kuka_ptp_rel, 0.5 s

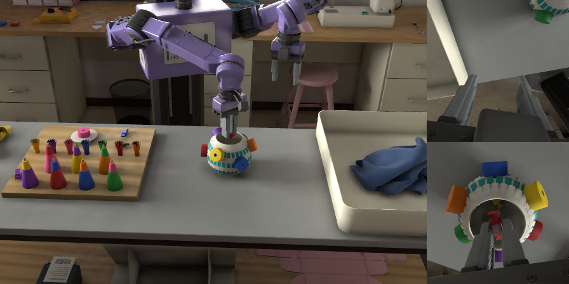R joints 118 -5 45 53 -11 -91 -131, 598 0 134, 0 0 -100, 31 -95 0, 16. L joints 128 40 68 87 79 117 142, 527 208 256, 0 0 -100, -66 -75 0, 58. Torso joints 627. Base. Camera 1866 -440 940, -81 25 -53, 29 96 0

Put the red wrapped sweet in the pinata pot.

R: PTP_REL {A1 -5.48, A2 -0.69, A3 -2.52, A4 0.90, A5 -4.48, A6 8.23, A7 -2.59}
R: GRIP(12.4)
L: PTP_REL {A1 0.04, A2 0.08, A3 0.01, A4 0.11, A5 -0.01, A6 0.00, A7 0.04}
